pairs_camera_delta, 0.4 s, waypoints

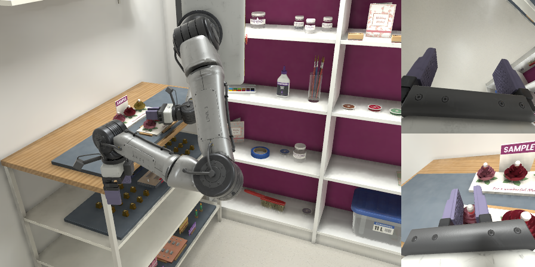R -217 -86 1635, -99 1 15, 13 -45 89, 21. L -234 162 1106, 4 89 45, 10 -45 89, 94. Base. Camera 742, -4 -89 -45

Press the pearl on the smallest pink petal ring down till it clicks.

R: position x=-6 y=-6 z=-3 rotation rx=+0.1 ry=+0.0 rz=+0.2 | base forward=+0 left=+0 turn_left=+0.0
